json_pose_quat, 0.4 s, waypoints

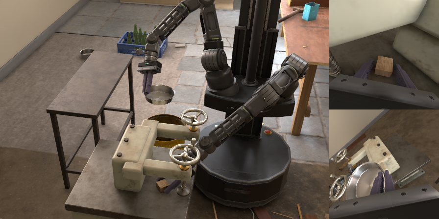R 314 -493 780, 76 2 -65, -25 -91 -32, 6. L 656 -338 518, 52 -65 -56, -78 -63 0, 62. Camera 1835 -93 1746, -81 -16 -56, -20 98 0
{"right": {"position": [0.314, -0.493, 0.780], "rotation": [0.096, -0.890, 0.183, -0.406], "gripper": 0.006}, "left": {"position": [0.656, -0.338, 0.518], "rotation": [0.203, 0.797, -0.382, 0.422], "gripper": 0.062}}

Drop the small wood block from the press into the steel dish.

{"right": {"position": [0.315, -0.493, 0.781], "rotation": [0.100, -0.889, 0.183, -0.407], "gripper": 0.000}, "left": {"position": [0.657, -0.340, 0.518], "rotation": [0.203, 0.797, -0.381, 0.423]}}
